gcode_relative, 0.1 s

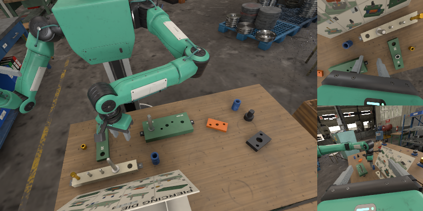R 500 -274 418, 37 91 -16, 93 -38 2, 110. L 608 24 177, -1 1 -100, -51 -86 0, 42. Base. Camera 963 132 697, -67 9 -74, 21 97 -8

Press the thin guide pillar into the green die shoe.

T2 G91 G1 X13.1 Y-14.8 Z0.0 A-0.2 B-0.1 C0.5 S41.5
